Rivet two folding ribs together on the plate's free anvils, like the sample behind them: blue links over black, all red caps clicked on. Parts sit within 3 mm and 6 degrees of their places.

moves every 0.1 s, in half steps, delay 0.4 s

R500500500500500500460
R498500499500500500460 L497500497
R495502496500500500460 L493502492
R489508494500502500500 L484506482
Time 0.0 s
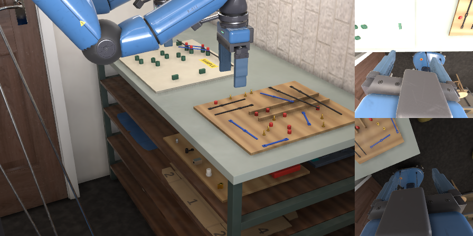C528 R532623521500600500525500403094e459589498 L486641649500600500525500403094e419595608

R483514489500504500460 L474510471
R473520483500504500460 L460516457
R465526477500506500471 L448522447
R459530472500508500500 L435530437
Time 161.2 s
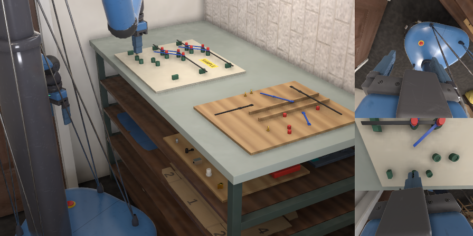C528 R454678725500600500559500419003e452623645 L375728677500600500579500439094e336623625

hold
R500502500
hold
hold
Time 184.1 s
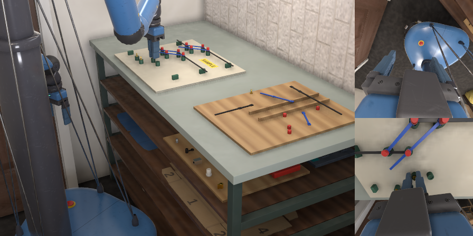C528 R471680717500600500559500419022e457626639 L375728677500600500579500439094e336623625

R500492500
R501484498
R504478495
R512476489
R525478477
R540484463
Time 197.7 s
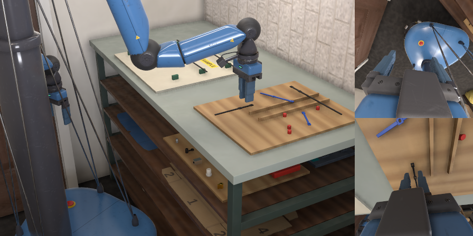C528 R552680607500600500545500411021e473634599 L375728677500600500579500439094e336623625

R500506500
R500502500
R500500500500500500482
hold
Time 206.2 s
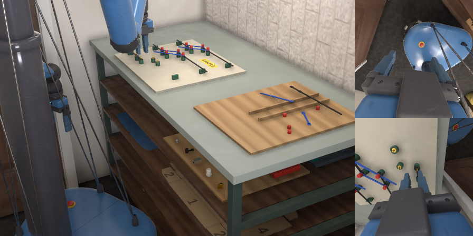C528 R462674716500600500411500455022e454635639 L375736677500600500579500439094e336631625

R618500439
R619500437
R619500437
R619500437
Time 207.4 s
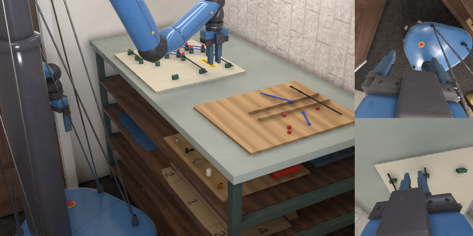C528 R536674675500600500411500455022e479636623 L375736677500600500579500439094e336631625

R610498425
R610498425
R605498428500498500500
R597500432
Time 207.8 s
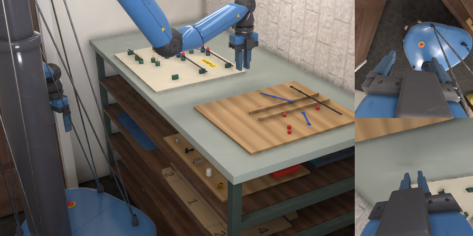C528 R561674659500600500411500455022e493630621 L375736677500600500579500439094e336631625

R581502441
R567506451
R553508463
R539508473
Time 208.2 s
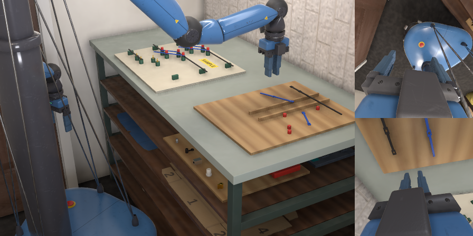C528 R584674643499600500411499454022e509620617 L375736677500600500579500439094e336631625

R523508482
R511506491
hold
hold
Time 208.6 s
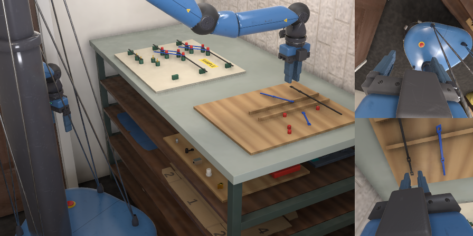C528 R596676634499600500411499454022e519610614 L375736677500600500579500439094e336631625

hold
R500508500501500498496
R500518500
R500522500
R500518500
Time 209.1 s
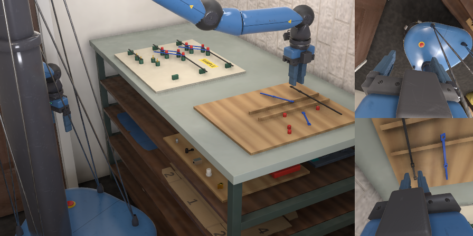C528 R598677633500600500411500454022e521608614 L375736677500600500579500439094e336631625

R500512500
R500506500
R500502500
hold
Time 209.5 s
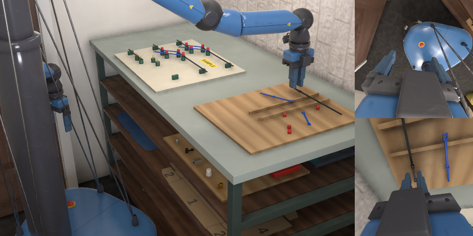C528 R598681633500600500411500454018e521608614 L375736677500600500579500439094e336631625

R500500500500500500482
hold
hold
hold
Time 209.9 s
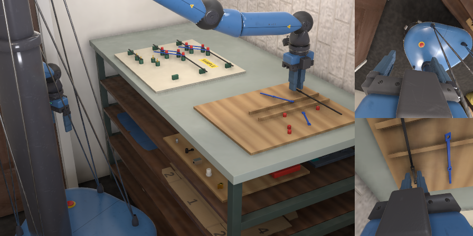C528 R598682633500600500411500454018e521608614 L375736677500600500579500439094e336631625

hold
hold
hold
hold
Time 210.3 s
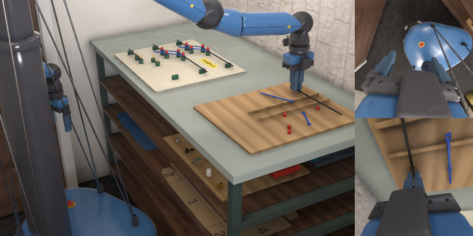C528 R598682633500600500411500454004e521608614 L375736677500600500579500439094e336631625

R500490500
R499482502
R494474504
R487472508
R471476518
R452482528
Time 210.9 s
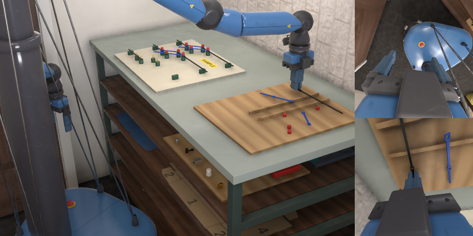C528 R598680633500600500411500454004e521608614 L375736677500600500579500439094e336631625

R433490541
R417498552
R403502562
R393500567499502502500
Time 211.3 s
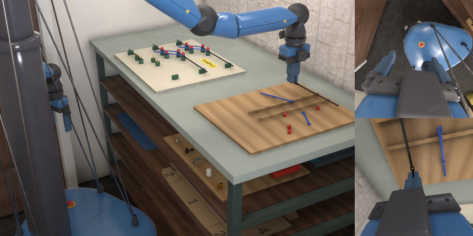C528 R592675637501600500411501454004e514616615 L375736677500600500579500439094e336631625

R388500570
R388502570
R390502570
R390500570
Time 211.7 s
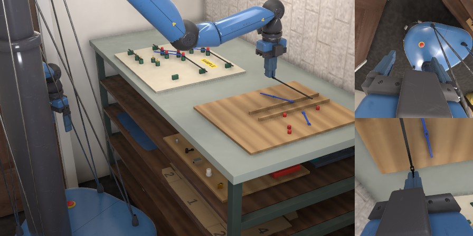C528 R571675649501600500411501455004e498628618 L375736677500600500579500439094e336631625

R390500570
R390500570
R389502572
R389502572
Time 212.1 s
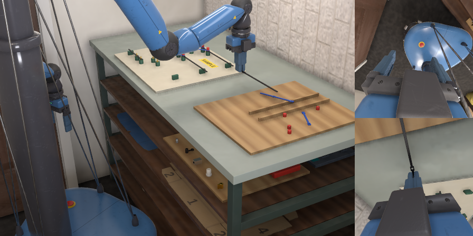C528 R546675665501600500411500455004e483635620 L375736677500600500579500439094e336631625

R390500570
R390500570
R389500572
R390500570
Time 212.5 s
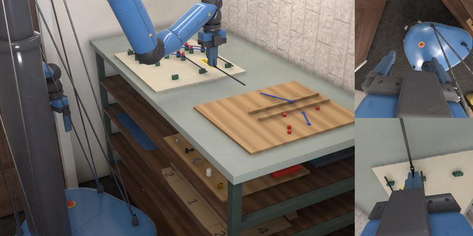C528 R522675680501600500411500455004e472638622 L375736677500600500579500439094e336631625

R397500568502502501500
R404500565
R416500554
R430500544
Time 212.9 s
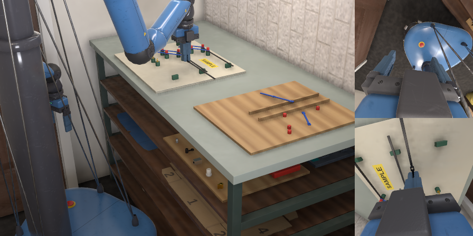C528 R498675695500600500411500455004e464639626 L375736677500600500579500439094e336631625

R446500535
R459500526
R476498515
R489498507
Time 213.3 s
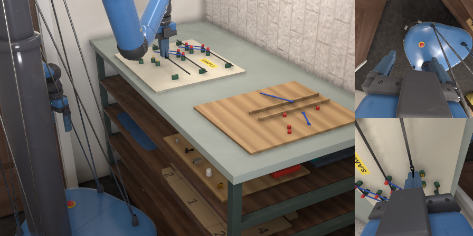C528 R479675707501600500410501456004e459637633 L375736677500600500579500439094e336631625

R497500503
hold
hold
R500506500
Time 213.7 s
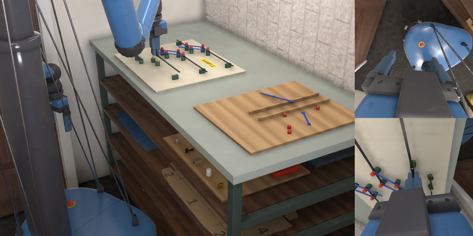C528 R473675711500600500410500456004e458636635 L375736677500600500579500439094e336631625

R500512500
R500512500
R500510500
R501510498
R501510498
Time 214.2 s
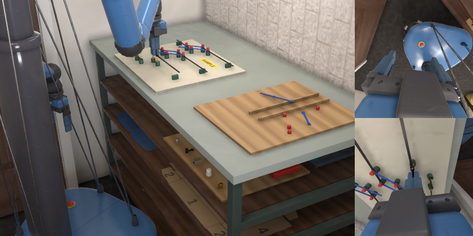C528 R473676711500600500410500456004e457636635 L375736677500600500579500439094e336631625

R500510500
R500510500
R500508500
R500506500
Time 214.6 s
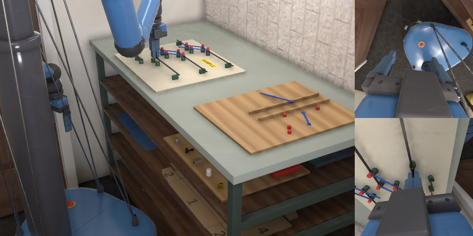C528 R473678711500600500410500456004e457636634 L375736677500600500579500439094e336631625

hold
hold
hold
R500500500500500500510
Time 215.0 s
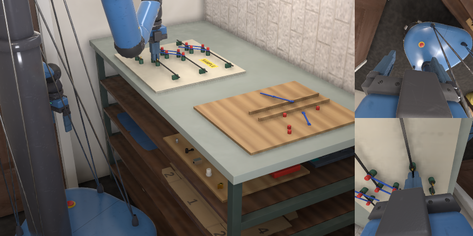C528 R473680711500600500410500456004e457637634 L375736677500600500579500439094e336631625

R500500500500500500509
hold
hold
hold
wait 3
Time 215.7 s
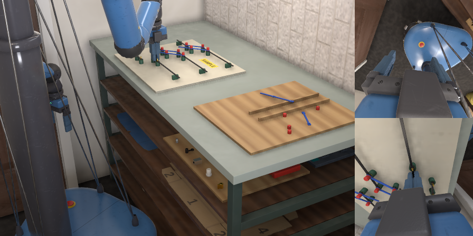C528 R473681711500600500410500456013e457637634 L375736677500600500579500439094e336631625

R500492500500500500509
R500484500
R505476497500498500500
R513474492500494500500
R531476483500484500500
R549484474500476500500
R570492462498466499500
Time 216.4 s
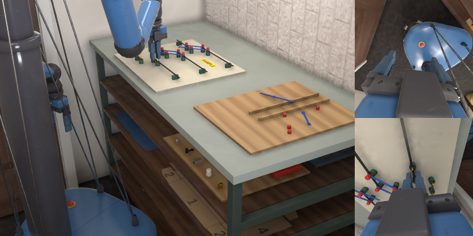C528 R473678711500600500410500456013e458636634 L375736677500600500579500439094e336631625

R586498451498458499500
R599500438500450500500
R608500429500446500500
R612498426500442500500
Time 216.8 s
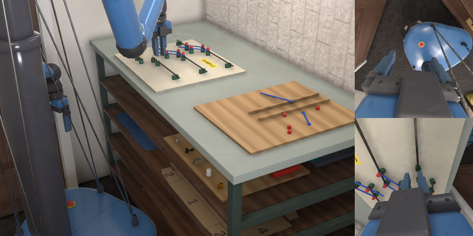C528 R481674707500600500418500443022e461637632 L375736677500600500579500439094e336631625

R610500423498442499500
R607500420498442499500
R604500417498442499500
R603500414501442498500
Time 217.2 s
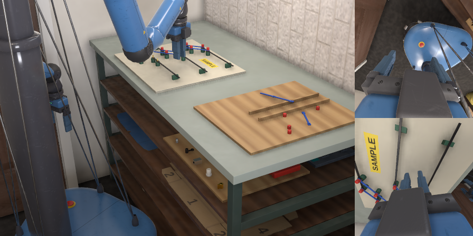C528 R504674693500600501445500417022e467639625 L375736677500600500579500439094e336631625

R602500412501442498500
R599498407499442497500
R597498406499442497500
R593500405498442499500
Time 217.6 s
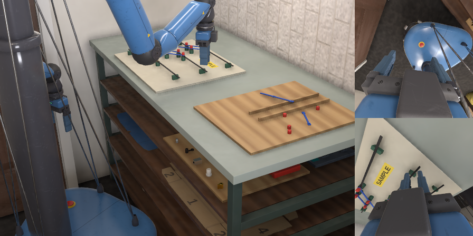C528 R527674675499600500486500401022e475638620 L375736677500600500579500439094e336631625

R590500402498440499500
R590498397501442498500
R586498396501442498500
R583500393498442499500
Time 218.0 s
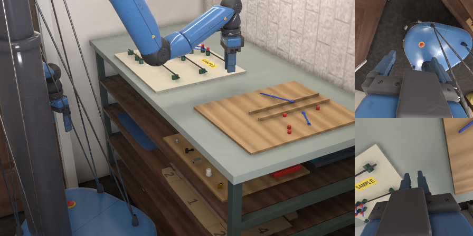C528 R548674655500600501529501404022e484637615 L375736677500600500579500439094e336631625

R579500392498442499500
R578498389499442497500
R573498390499442497500
R566498392498444499500
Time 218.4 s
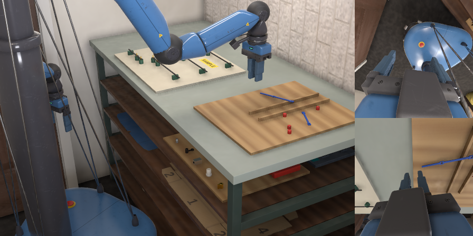C528 R567674632499600501568501426022e495632608 L375736677500600500579500439094e336631625

R560500398498448499500
R551504412499456497500
R541510427501464498500
R529514444500472500500
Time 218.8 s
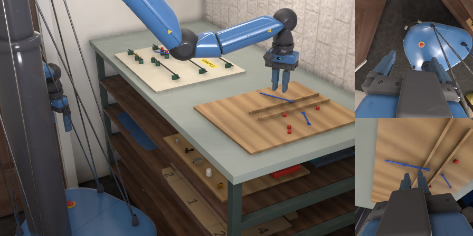C528 R584674608500600500593501462022e506625600 L375736677500600500579500439094e336631625

R522516459498478499500
R513512473499486497500
R506508487
R501504496500498500500
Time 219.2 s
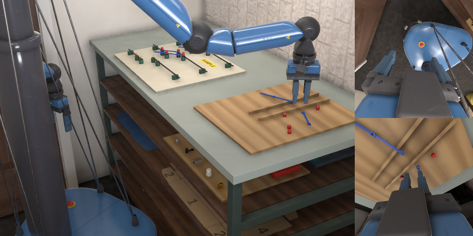C528 R594676589499600501600501492022e515617593 L375736677500600500579500439094e336631625

hold
hold
hold
R498510499500500500496
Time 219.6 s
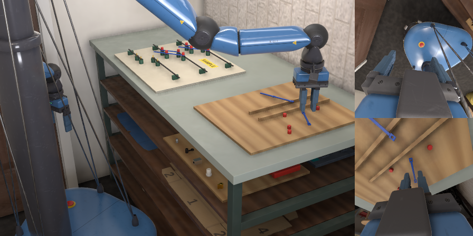C528 R596678584500600500600500501022e517615591 L375736677500600500579500439094e336631625

R496520499
R494524498
R498524499
R500520500
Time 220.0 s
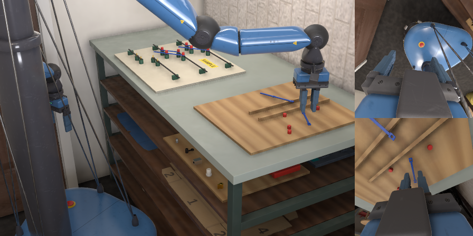C528 R596679584500600500600500502022e517615591 L375736677500600500579500439094e336631625

R500512500
R500506500
hold
hold
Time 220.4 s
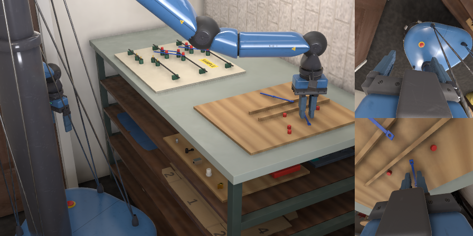C528 R596684584500600500600500502018e517615591 L375736677500600500579500439094e336631625

R500500500500500500482
hold
hold
hold
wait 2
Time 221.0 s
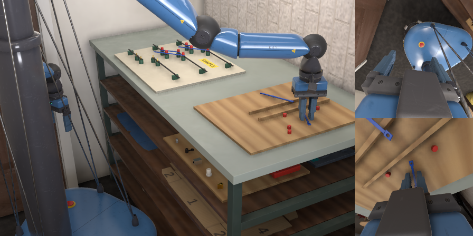C528 R596685584500600500600500502018e517615591 L375736677500600500579500439094e336631625

hold
hold
R500488500
R500474500
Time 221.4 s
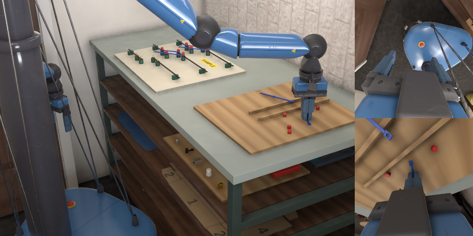C528 R596685584500600500600500502004e517615591 L375736677500600500579500439094e336631625

R496464505
R489462513500498500500
R480466529500494500500
R470474545500490500500
R457488566500486500500
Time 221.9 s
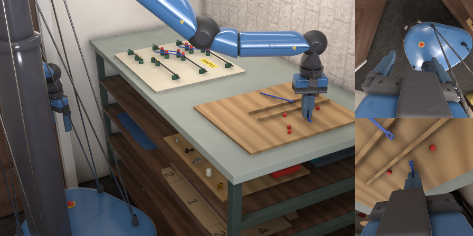C528 R596680584500600500600500502004e516616591 L375736677500600500579500439094e336631625

R445496581500484500500
R434500594499480502500
R425500603499478502500
R420500606502478501500
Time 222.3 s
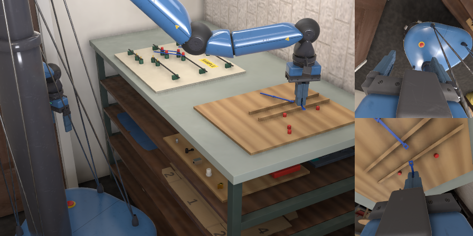C528 R589675594501600500600499509004e509623595 L375736677500600500579500439094e336631625

R420500606502478501500
R419500603502478501500
R417502603499478502500
R415502602499478502500
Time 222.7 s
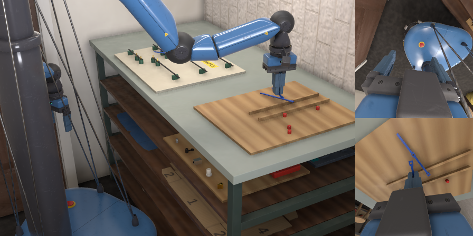C528 R573675616501600500597500524004e496632604 L375736677500600500579500439094e336631625

R414500600502476501500
R412500597502476501500
R410500596501478503500
R408500596502478501500
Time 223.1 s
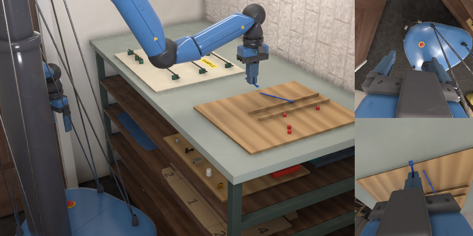C528 R555675638500600499591500540004e483638610 L375736677500600500579500439094e336631625

R407502595502478501500
R407500595500478500500
R405500593500476500500
R404500590501476503500
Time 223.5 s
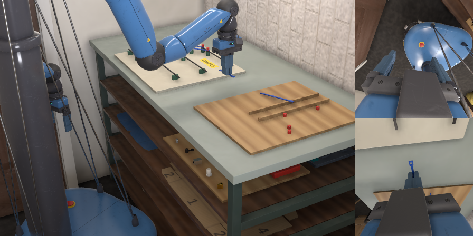C528 R535675659501600500583500556004e473640614 L375736677500600500579500439094e336631625

R402502589501478503500
R400500589501478503500
R399500586502478501500
R397500586500478500500
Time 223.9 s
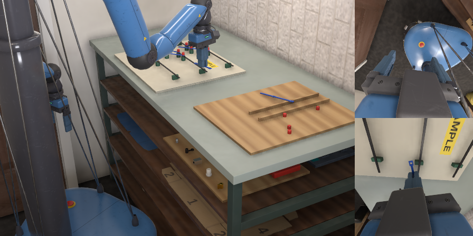C528 R514675679501600500572500570004e467640619 L375736677500600500579500439094e336631625

R398500584500478500500
R402500579501478503500
R409500570501480503500
R421498560502484501500
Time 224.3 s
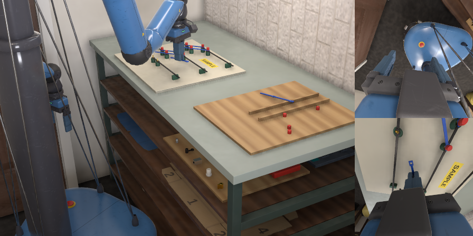C528 R491675698501600499559500581004e462639627 L375736677500600500579500439094e336631625

R433498549502486501500
R447500539502488501500
R461500529500492500500
R475498517500496500500
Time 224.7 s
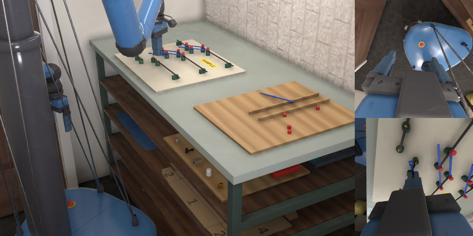C528 R471675713501600500546500589004e457635637 L375736677500600500579500439094e336631625

R489498507
R497500503
R499500502499498502500
hold
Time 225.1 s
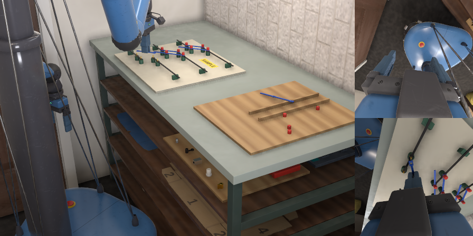C528 R462675720501600500541500591004e454633642 L375736677500600500579500439094e336631625

R500498500500500500500
hold
hold
R501508498
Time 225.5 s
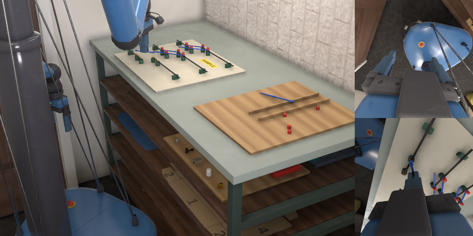C528 R462675720500600500540500592004e454632642 L375736677500600500579500439094e336631625

R501514498
R500512500
R500508500
R498508499
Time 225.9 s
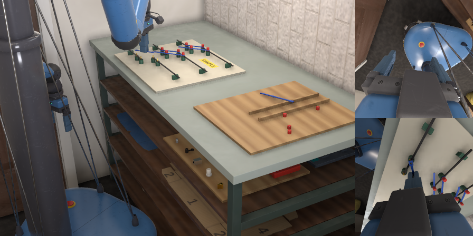C528 R462675720500600500540500592004e454633642 L375736677500600500579500439094e336631625

R498508499
R500508500
R500508500
R500506500
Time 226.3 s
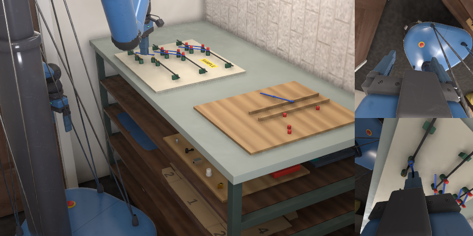C528 R461678720500600500540500592004e454633642 L375736677500600500579500439094e336631625

R500504500
hold
hold
R500500500500500500510
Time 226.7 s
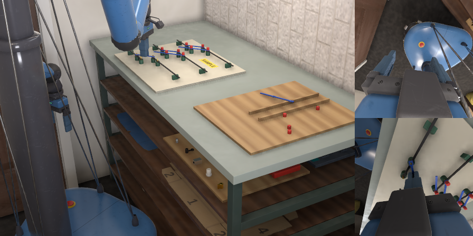C528 R461680720500600500540500592004e454633641 L375736677500600500579500439094e336631625

R500500500500500500509
hold
hold
hold
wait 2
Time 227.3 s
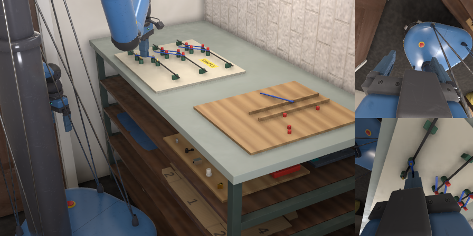C528 R461680720500600500540500592011e454633641 L375736677500600500579500439094e336631625

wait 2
R500492500500500500509
R501484498
R506478496
R515478492
R530480485500502500500
R546486476501506498500
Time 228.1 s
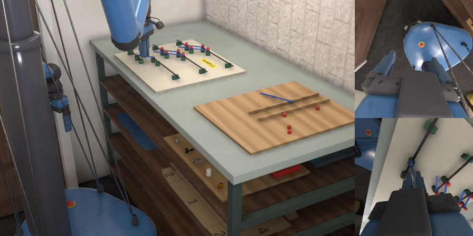C528 R461679720500600500540500592013e454633642 L375736677500600500579500439094e336631625

R567492464499506497500
R584498452499508497500
R598500442499510497500
R607500435499510497500
